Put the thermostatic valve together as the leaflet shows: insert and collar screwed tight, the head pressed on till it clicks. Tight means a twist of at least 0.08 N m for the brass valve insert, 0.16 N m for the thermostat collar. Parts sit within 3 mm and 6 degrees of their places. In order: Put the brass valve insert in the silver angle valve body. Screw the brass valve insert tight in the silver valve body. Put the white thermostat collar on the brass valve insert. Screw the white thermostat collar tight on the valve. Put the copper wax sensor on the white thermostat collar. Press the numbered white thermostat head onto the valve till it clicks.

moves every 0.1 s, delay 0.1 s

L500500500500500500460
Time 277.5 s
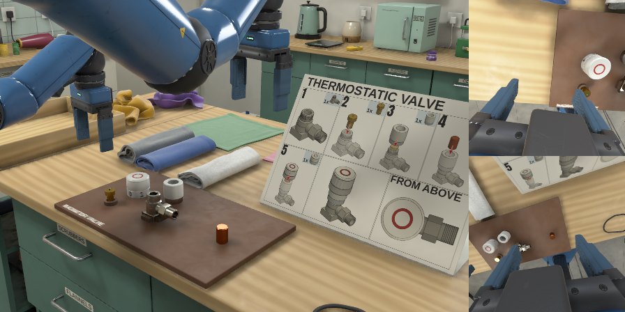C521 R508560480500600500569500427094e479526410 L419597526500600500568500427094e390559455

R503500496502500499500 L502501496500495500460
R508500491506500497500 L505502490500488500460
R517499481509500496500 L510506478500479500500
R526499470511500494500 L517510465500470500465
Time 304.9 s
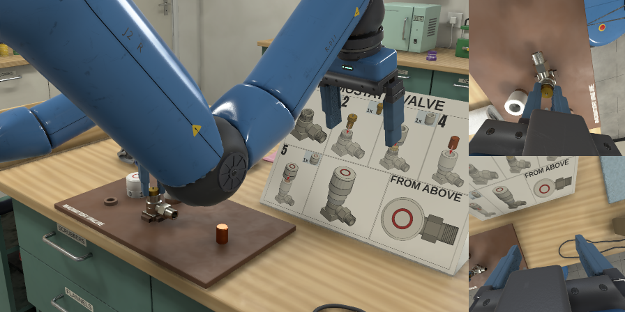C521 R545560440519596521569502428094e488548380 L457607486500600500401500485021e397563436

L500500500500533500500
hold
hold
hold
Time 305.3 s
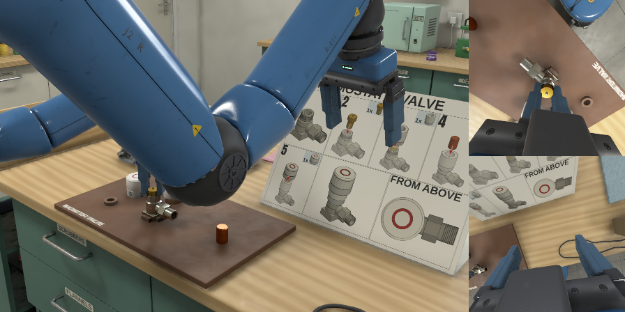C521 R546560440519596521569502428094e488548380 L457607487500600500401500513020e397563436

L500500500500501500514
hold
hold
hold
hold
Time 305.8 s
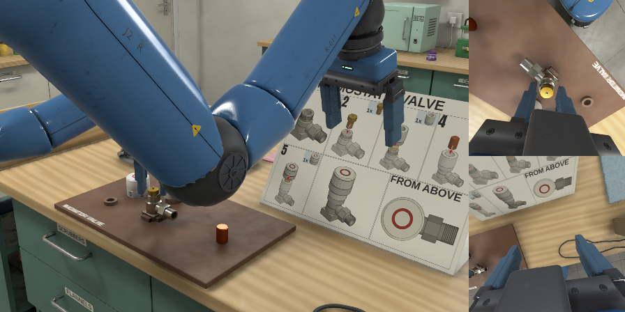C521 R546560440519596521569502428094e488548380 L457607487500600500401500514034e397563436

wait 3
L500498500500481500534
L500495500500461500500
L501492502501450500500
L502489505500446500500
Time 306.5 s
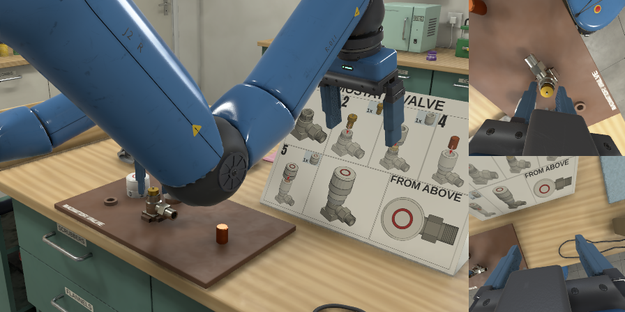C521 R546560440519596521569502428094e488548380 L457606487500600500403500476034e398563436

L504489510500444500500
L506490515500444500500
L507493518500444500500
L508497520500444500500
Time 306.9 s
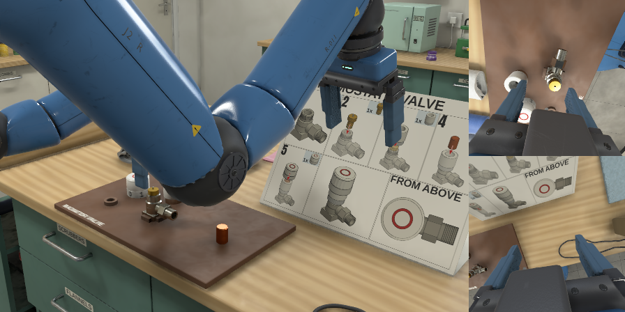C521 R545560440519596521569502428094e488548380 L459602492500600500454500411068e402561441

L508501520500444500500
L508503519500444500500
L507505518500444500500
L506506516500445500500
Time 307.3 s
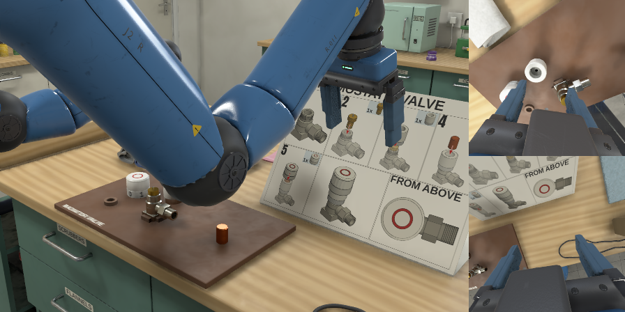C521 R546560440519596521569502428094e488548380 L463602501500600500537500407068e406557447

L505505511501448499500
L503503507501456499500
L501501503500474500500
L500500501500491500500
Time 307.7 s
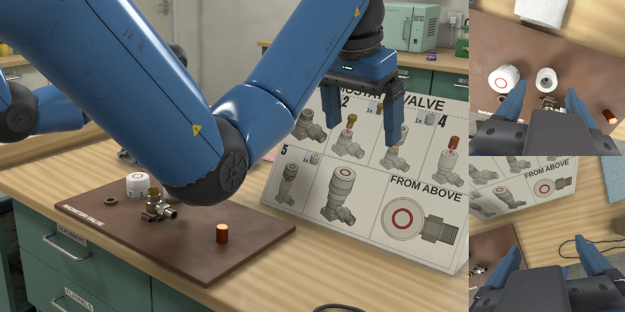C521 R546560440519596521569502428094e488548380 L465605505500600500589500454068e408555450

hold
hold
L500508500
L500517500
